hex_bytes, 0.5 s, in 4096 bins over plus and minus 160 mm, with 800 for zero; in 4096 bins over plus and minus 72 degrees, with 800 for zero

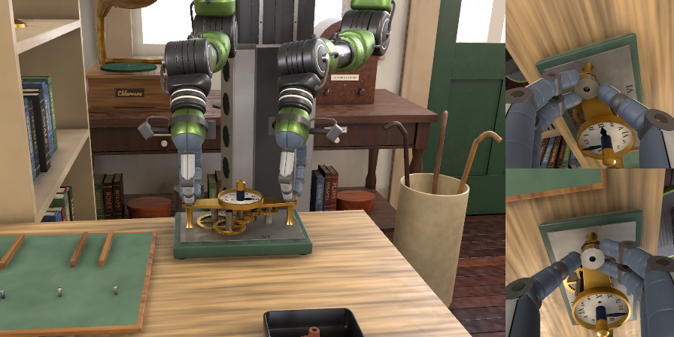R -105 347 881, 0 100 0, -6 0 100, 17, tips 0 -16 145, 12 18 146, -12 17 146. L 74 346 902, 0 100 0, -27 0 -96, 16, tips 0 16 144, 12 -18 147, -12 -15 146. Base. Camera 441, 1 32 95, 100 -2 0

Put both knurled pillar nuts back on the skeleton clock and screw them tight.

800800800800800800DB78007B781180084180E80082A8108027FC7F97FC803804DEF80085E8178007808238007D780C800800800
